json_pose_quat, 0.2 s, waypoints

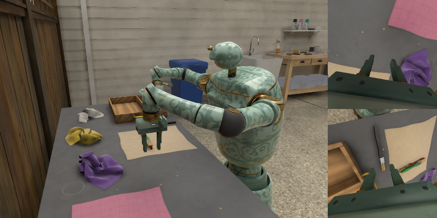R 427 -335 105, 12 40 -91, 1 92 40, 39. L 609 174 121, 0 0 -100, 100 -1 0, 44. Base. Camera 823 948 563, -30 -89 -33, -95 32 0
{"right": {"position": [0.427, -0.335, 0.105], "rotation": [0.057, 0.016, 0.977, 0.205], "gripper": 0.039}, "left": {"position": [0.609, 0.174, 0.121], "rotation": [0.003, 0.710, 0.705, 0.000], "gripper": 0.044}, "base": [0.000, 0.000, 0.000]}

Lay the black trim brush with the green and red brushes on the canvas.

{"right": {"position": [0.429, -0.310, 0.103], "rotation": [0.037, 0.007, 0.977, 0.209]}, "left": {"position": [0.609, 0.174, 0.122]}}
